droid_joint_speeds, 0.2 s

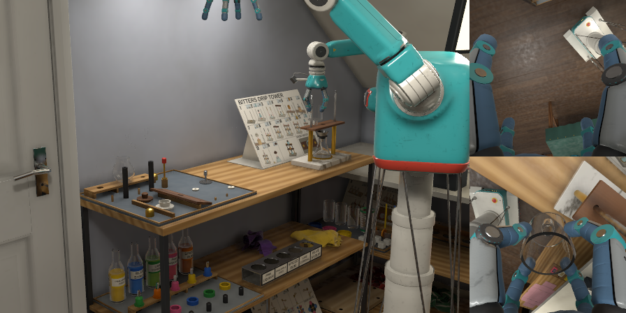R joints 42 101 -42 111 -79 84 -25, 360 -488 1113, 0 0 -100, -65 -76 0, 50, tips 0 -32 123, 32 0 123, 0 32 123, -32 0 123. L joints 138 34 -137 29 -25 115 -78, 503 239 1464, 0 0 -100, 0 -100 0, 126, tips 0 73 123, 73 0 123, 0 -73 123, -73 0 123. Torso joints 559. Base. Camera 91 1849 1493, 24 -94 -24, -97 -24 0

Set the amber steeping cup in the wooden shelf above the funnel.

[-0.20, 0.43, -0.01, 0.22, 0.22, -0.30, -0.13, 0.72, 0.000, 0.000, 0.000, 0.000, 0.000, 0.000, 0.000, 0.000, 0.000, 0.000, 0.000, 0.000, 0.09, 0.07, 0.00, 0.19, 0.00, -0.08, 0.06, 0.00, 0.000, 0.000, 0.000, 0.000, 0.000, 0.000, 0.000, 0.000, 0.000, 0.000, 0.000, 0.000, 0.000, 0.008, -0.001, 0.02]
